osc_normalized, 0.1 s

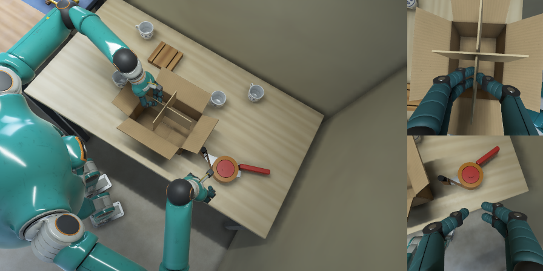R 483 -292 981, 41 0 -91, 25 -96 12, 22, tips 0 -20 146, 12 19 146, -12 19 146. L 477 70 971, 24 -29 -93, -84 -53 -5, 0, tips 0 9 144, 12 -6 146, -12 -6 146. Base. Camera 322 -362 1991, 23 22 -95, 87 -47 11

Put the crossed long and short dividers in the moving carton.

[0.000, 0.000, 0.000, 0.000, 0.000, 0.000, 0.64, 0.000, 0.000, 0.000, 0.000, 0.000, 0.000, 0.000, 0.000, 0.000, 0.022, 0.016, -0.055, -0.002, -0.014, 0.013, 1.00, 0.000, 0.000, 0.000, 0.000, 0.000, 0.000, 0.000, 0.000, 0.000, 0.000, 0.000, 0.000]
